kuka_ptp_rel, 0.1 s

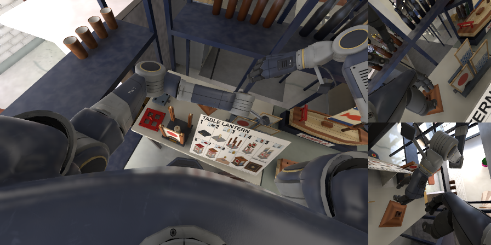R joints 66 78 -77 87 116 -77 -102, 502 -242 403, 47 17 -87, -34 94 0, 24, tips 15 27 124, 23 66 126, 7 66 125, -10 40 66, -22 39 59. L joints -15 70 -91 78 32 -73 70, 426 -205 265, 8 5 -100, -86 51 -4, 24, tips 15 -27 124, 23 -67 125, 6 -66 125, -10 -40 66, -22 -39 60. Torso joints 749. Base. Head 8 67. Camera 92 5 805, 38 5 -92, 14 -99 0

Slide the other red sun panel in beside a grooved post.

R: GRIP(25.2)
L: PTP_REL {A1 -5.53, A2 -0.45, A3 1.45, A4 -6.97, A5 -0.33, A6 0.58, A7 2.73}
